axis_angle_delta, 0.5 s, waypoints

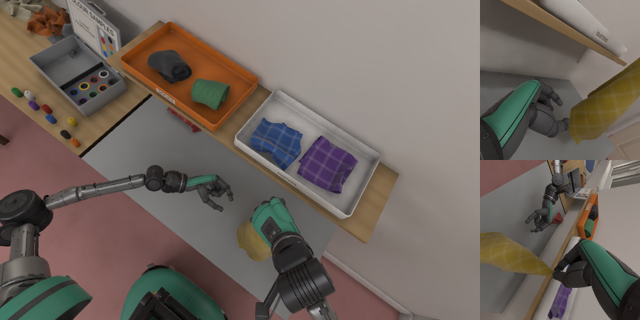R 500 -57 411, 58 -22 -78, 12 98 -18, 0, tips 15 40 125, 17 51 125, 6 45 63, -10 43 56, -22 42 51. L 505 84 194, -12 -90 -42, -99 13 1, 16, tips 15 -25 124, 15 -69 125, 6 -43 74, -10 -40 66, -22 -39 60. Base. Camera 322 3 978, 38 15 -91, 58 -81 11

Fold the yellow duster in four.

right position: -0.1 -0.2 -0.1; rotation: -0.07 -0.04 1.00 19.0; thumb: 0.4 3.1 -1.5; index: 0.6 -3.0 -1.6; middle: 0.0 0.0 0.0; ring: -0.1 -0.1 0.1; little: 0.0 0.0 0.0
left position: 0.2 0.0 -0.1; rotation: -0.22 0.00 -0.98 2.4; gripper: 1.6; thumb: 0.0 0.0 0.1; index: 0.0 0.0 0.0; middle: 0.0 0.0 0.0; ring: 0.0 0.0 0.0; little: 0.0 0.0 0.0
base: 0.0 0.0 0.0
